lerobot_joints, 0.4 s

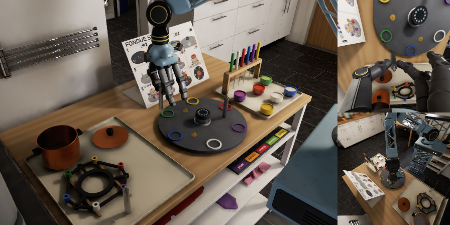R joints 47 61 65 102 -61 64 -130, 719 -46 180, -3 2 -100, -99 16 3, 11, tips 0 -19 175, 30 94 176, 0 16 177, -30 102 174. Torso joints 644. Camera 71 637 727, 55 -61 -57, -74 -67 0
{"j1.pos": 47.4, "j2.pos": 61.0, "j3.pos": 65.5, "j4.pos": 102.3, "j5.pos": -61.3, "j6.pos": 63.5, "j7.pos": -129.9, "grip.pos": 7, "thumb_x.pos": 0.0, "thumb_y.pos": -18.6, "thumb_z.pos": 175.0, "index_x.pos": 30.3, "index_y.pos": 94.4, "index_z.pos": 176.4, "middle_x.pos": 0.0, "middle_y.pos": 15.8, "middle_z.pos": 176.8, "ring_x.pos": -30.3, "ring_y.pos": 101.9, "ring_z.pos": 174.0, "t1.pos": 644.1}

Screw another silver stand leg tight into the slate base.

{"j1.pos": 56.3, "j2.pos": 62.8, "j3.pos": 65.2, "j4.pos": 102.1, "j5.pos": -63.8, "j6.pos": 63.7, "j7.pos": -145.5, "grip.pos": 0, "thumb_x.pos": 0.0, "thumb_y.pos": 0.4, "thumb_z.pos": 167.0, "index_x.pos": 30.3, "index_y.pos": 94.3, "index_z.pos": 176.5, "middle_x.pos": 0.0, "middle_y.pos": -13.2, "middle_z.pos": 162.8, "ring_x.pos": -30.3, "ring_y.pos": 107.8, "ring_z.pos": 169.7, "t1.pos": 643.6}
